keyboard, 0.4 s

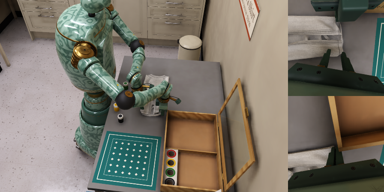R 99 1237 1046, -2 100 0, -9 0 -100, 3. L -17 1201 1079, 24 97 -11, -37 -2 -93, 34. Base. Camera 1261, -1 72 69, 100 1 0

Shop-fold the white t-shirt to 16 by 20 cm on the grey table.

R> x1 L> a2 f1 s2 e1
